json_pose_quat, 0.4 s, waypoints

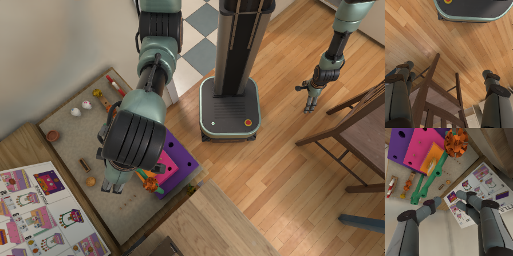R 547 -382 1116, 7 -48 -87, 98 -11 14, 27, tips 0 -23 146, 12 21 147, -12 21 146. L 144 334 624, -4 12 -99, -100 1 4, 126, tips 0 75 145, 12 -74 147, -12 -74 147. Base. Camera 600 -170 1592, -30 -6 -95, 0 100 -7
{"right": {"position": [0.547, -0.382, 1.116], "rotation": [0.212, 0.731, 0.634, -0.136], "gripper": 0.027, "thumb": [0.000, -0.023, 0.146], "index": [0.012, 0.021, 0.147], "middle": [-0.012, 0.021, 0.146]}, "left": {"position": [0.144, 0.334, 0.624], "rotation": [0.031, -0.702, 0.710, 0.056], "gripper": 0.126, "thumb": [0.000, 0.075, 0.145], "index": [0.012, -0.074, 0.147], "middle": [-0.012, -0.074, 0.147]}, "base": [0.000, 0.000, 0.000]}

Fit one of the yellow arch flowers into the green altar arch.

{"right": {"position": [0.537, -0.397, 1.120], "rotation": [0.225, 0.850, 0.475, -0.023], "index": [0.012, 0.022, 0.147], "middle": [-0.012, 0.021, 0.147]}, "left": {"rotation": [0.031, -0.702, 0.710, 0.057]}}
